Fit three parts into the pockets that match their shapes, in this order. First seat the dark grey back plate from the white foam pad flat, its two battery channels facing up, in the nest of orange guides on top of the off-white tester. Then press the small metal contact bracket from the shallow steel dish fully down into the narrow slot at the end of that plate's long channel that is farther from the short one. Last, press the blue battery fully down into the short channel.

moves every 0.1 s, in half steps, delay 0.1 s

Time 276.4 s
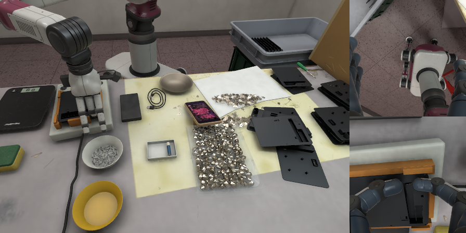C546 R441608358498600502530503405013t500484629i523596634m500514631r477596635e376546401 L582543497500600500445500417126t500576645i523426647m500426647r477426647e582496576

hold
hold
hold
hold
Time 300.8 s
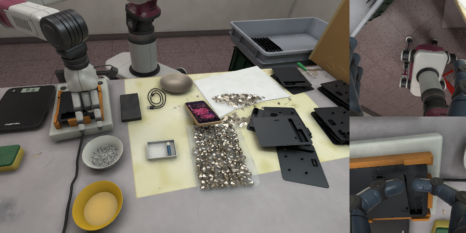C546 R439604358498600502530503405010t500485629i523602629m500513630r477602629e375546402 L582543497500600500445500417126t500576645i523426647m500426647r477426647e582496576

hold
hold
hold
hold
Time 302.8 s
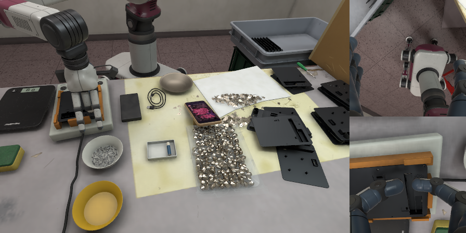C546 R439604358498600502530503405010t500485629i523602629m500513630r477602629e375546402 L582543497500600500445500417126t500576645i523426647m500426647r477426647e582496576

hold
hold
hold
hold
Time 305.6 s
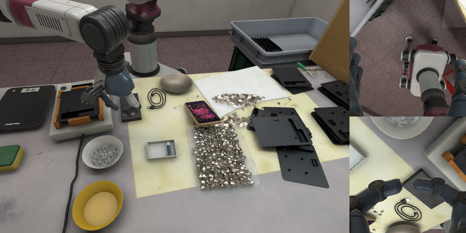C546 R467598345495600506418493557013t500484629i523602629m500515630r477602629e400537380 L582543497500600500445500417126t500576645i523426647m500426647r477426647e582496576

R541500479504610504500
R541500479502610504500
R541502479502610502500
R541502479504610500500
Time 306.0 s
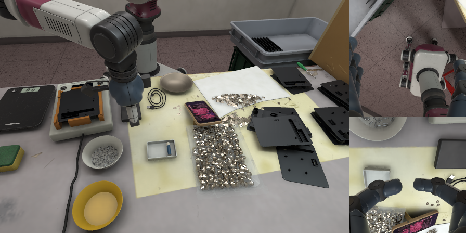C546 R476598341499599511484489598013t500484629i523602629m500515630r477602629e409534376 L582543497500600500445500417126t500576645i523426647m500426647r477426647e582496576

R541500481504610498500
R541500481504610498500
R541500481502610498500
R541502481502610496500
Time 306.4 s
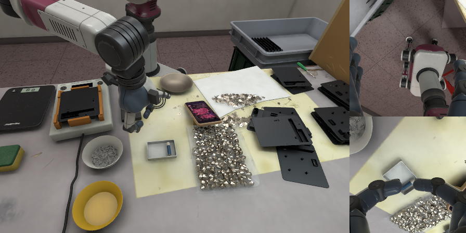C546 R486598336510599510566486574013t500484629i523602629m500515630r477602629e414532374 L582542497500600500445500417126t500576645i523426647m500426647r477426647e582496576

R541504481502610496500e514504495
R541506481504606496500
R541520483502576496500
R539532482500544498500
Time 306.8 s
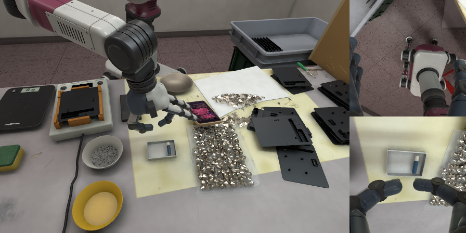C546 R494600332516599504596483524013t500484629i523602629m500515630r477602629e418532373 L582542497500600500445500417126t500576645i523426647m500426647r477426647e582495576

R539544480500518500500
R537548482
R523534489
R508512497
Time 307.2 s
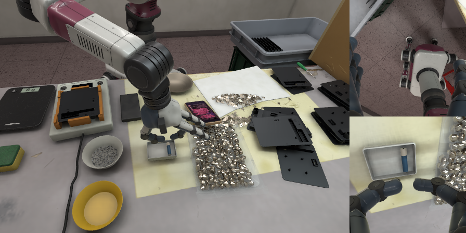C546 R501609329516599503597484516013t500484629i523602629m500515630r477602629e427533371 L582543497500600500445500417126t500576645i523426647m500426647r477426647e582496576

hold
hold
hold
hold
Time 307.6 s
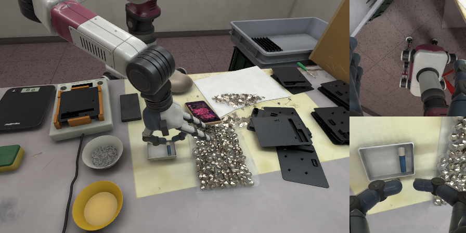C546 R501609329516599503597483516013t500484629i523602629m500515630r477602629e427533371 L582543497500600500445500417126t500576645i523426647m500426647r477426647e582496576

R500500500
hold
hold
hold
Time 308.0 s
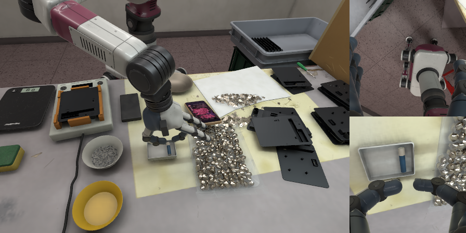C546 R501609329517599503597483516013t500484629i523602629m500515630r477602629e427533371 L582543497500600500445500417126t500576645i523426647m500426647r477426647e582496576

hold
hold
hold
hold
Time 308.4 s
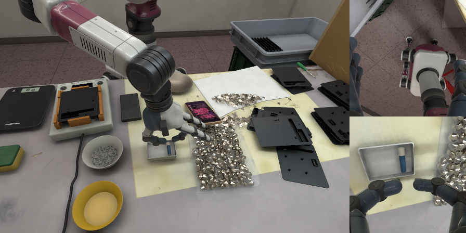C546 R501609329517599503597483516013t500484629i523602629m500515630r477602629e427533371 L582543497500600500445500417126t500576645i523426647m500426647r477426647e582496576

hold
hold
hold
hold
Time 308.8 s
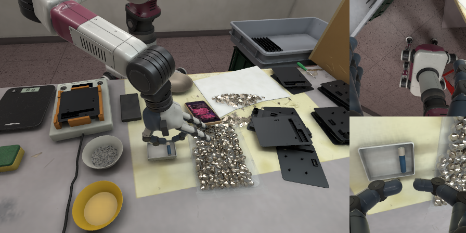C546 R501609329517599503597483516013t500484629i523602629m500515630r477602629e427533371 L582543497500600500445500417126t500576645i523426647m500426647r477426647e582496576

hold
hold
hold
hold
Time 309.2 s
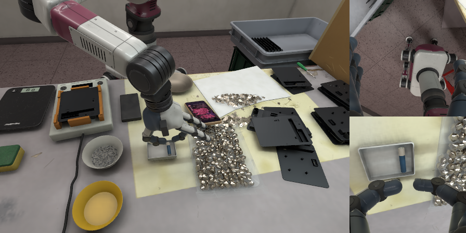C546 R501609329517599503597483516013t500484629i523602629m500515630r477602629e427533371 L582543497500600500445500417126t500576645i523426647m500426647r477426647e582496576

hold
hold
hold
hold
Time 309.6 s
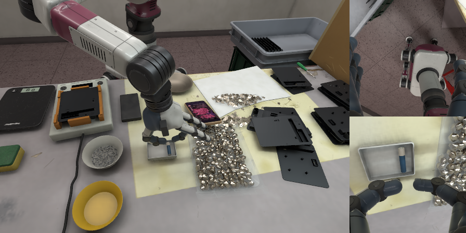C546 R501609329517599503597483516013t500484629i523602629m500515630r477602629e427533371 L582543497500600500445500417126t500576645i523426647m500426647r477426647e582496576

hold
hold
hold
hold
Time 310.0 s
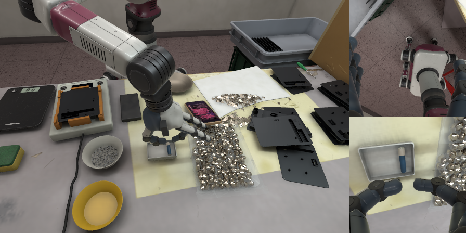C546 R501609329517599503597483516013t500484629i523602629m500515630r477602629e427533371 L582543497500600500445500417126t500576645i523426647m500426647r477426647e582496576

hold
hold
hold
hold
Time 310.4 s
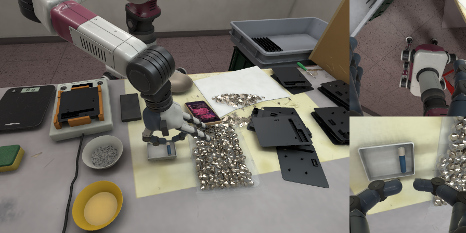C546 R501609329517599503597483516013t500484629i523602629m500515630r477602629e427533371 L582543497500600500445500417126t500576645i523426647m500426647r477426647e582496576

hold
hold
hold
hold
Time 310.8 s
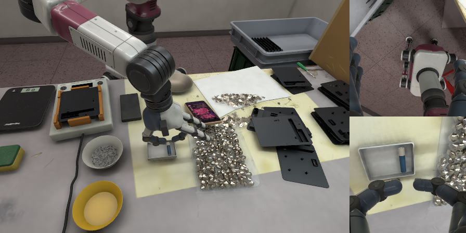C546 R501609329517599503597483516013t500484629i523602629m500515630r477602629e427533371 L582543497500600500445500417126t500576645i523426647m500426647r477426647e582496576

hold
hold
hold
hold
